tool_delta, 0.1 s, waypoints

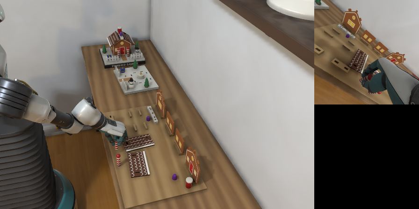R -140 880 896, 0 100 0, 95 0 30, 5, tips 15 36 124, 24 55 125, 7 58 126, -10 41 57, -21 41 52. Base. Camera 955, 2 60 80, 100 -3 0

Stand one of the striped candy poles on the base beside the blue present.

R510506441500500502495t501512496i499496499m500494497r500500500l500501499 B500500500
